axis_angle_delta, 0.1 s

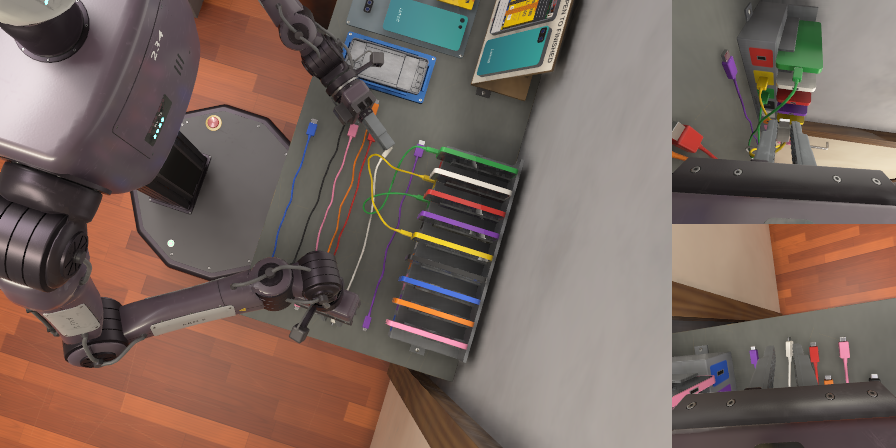R 430 -219 61, 20 -31 -93, -97 3 -23, 21. L 425 131 86, 81 -58 -9, 8 -3 100, 16. Base. Camera 429 -171 1334, -4 10 -99, 95 31 0

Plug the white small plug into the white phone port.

right position: 0.0 0.0 0.0
left position: 0.0 0.0 0.0; gripper: 0.0
base: 0.0 0.0 0.0
